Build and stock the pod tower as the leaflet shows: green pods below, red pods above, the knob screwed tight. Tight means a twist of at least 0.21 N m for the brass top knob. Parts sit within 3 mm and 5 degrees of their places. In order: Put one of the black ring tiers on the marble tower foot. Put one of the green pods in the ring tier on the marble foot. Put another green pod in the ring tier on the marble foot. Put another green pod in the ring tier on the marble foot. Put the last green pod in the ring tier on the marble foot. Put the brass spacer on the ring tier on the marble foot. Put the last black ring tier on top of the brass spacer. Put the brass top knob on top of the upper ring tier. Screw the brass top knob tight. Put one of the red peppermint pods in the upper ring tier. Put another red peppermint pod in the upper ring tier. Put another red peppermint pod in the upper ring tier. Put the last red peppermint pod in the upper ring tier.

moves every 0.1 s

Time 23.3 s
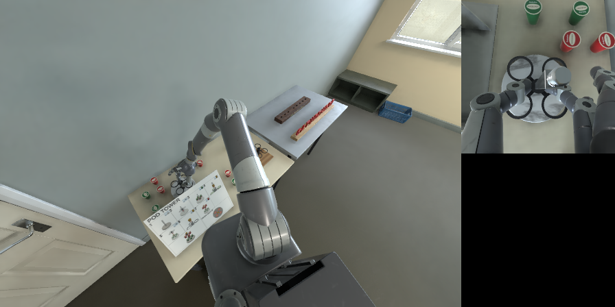C552 R420724365457584466434496575018t500478675i530594677m500520677r470594677e499586359

R500500500t500508497m500488496
Rt500499500m500499500
Rt500498500m500501500
Rt500497500m500502500
Rt500497500m500503500
Rt500495500i500509496m500505500r500509496
Rt500495500i500517491m500505500r500517491
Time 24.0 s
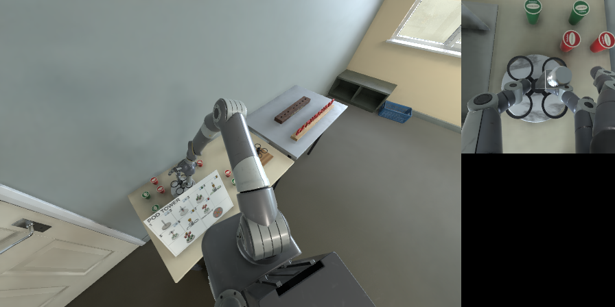C552 R420724365457584466434496575027t500474675i530596676m500524677r470596676e499586359

Ri500521487r500523486
Ri500519487r500519487
Ri500514489
Ri500508493r500507494
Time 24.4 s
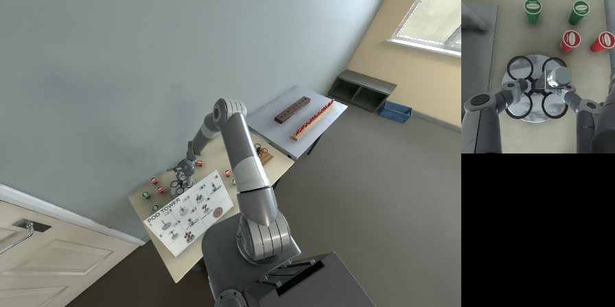C552 R420724365457584466434496575034t500470675i530620661m500527677r470620661e499586359

Ri500504496r500504496
Ri500503498r500503497
Rr500502498
Rr500505496
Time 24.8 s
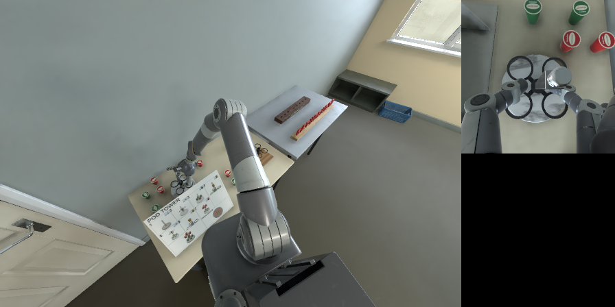C552 R420724365457584466434496575034t500470675i530625657m500527677r470621660e499586359

R503495503500503500500t500491500m500510500
R509488509500510500500t500482500m500518500r500502498
R518485519500517500500t500481500m500519500
R526487529500522500500t500486500
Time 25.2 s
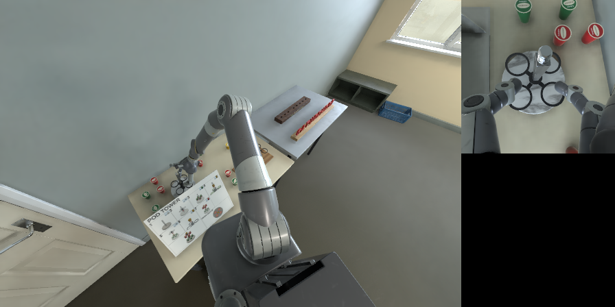C552 R424720369453584473445496583062t500457676i530625657m500542678r470624657e505581358

R529491535500525500500
R529495539501526500500
R527498541501527500500
R524499543500527499500
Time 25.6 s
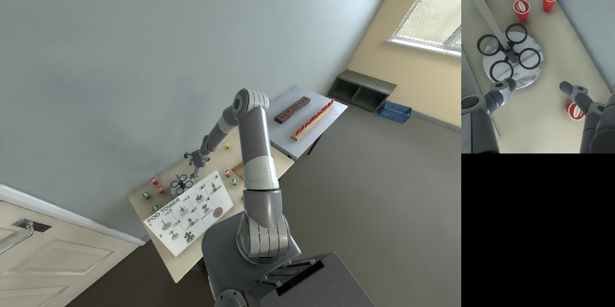C552 R436718387446584494482495598075t500450676i530625657m500548678r470624657e518577359

R520502545500527499500
R514504548501527500500
R508505548501526500500
R503506549501527499500
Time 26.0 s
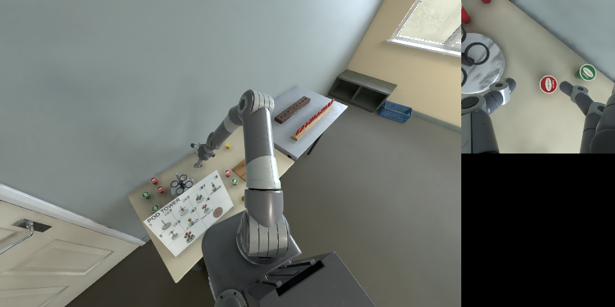C552 R443719408449585515523496597075t500450676i530625657m500548677r470624657e520580360

R497508548501527499500
R494510548501527499500
R492512546501526499500
R490514541501524499500
